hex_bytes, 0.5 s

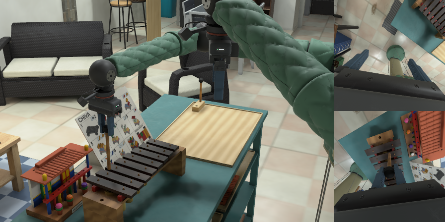R -206 654 1301, 1 100 1, -83 0 56, 26. L 124 368 977, 0 100 0, 7 0 100, 110. Base. Camera 1003, 0 41 91, 100 0 0

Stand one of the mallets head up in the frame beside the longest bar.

BDD6759BC80680375AFD67FB7FA7FF800800800000800800800
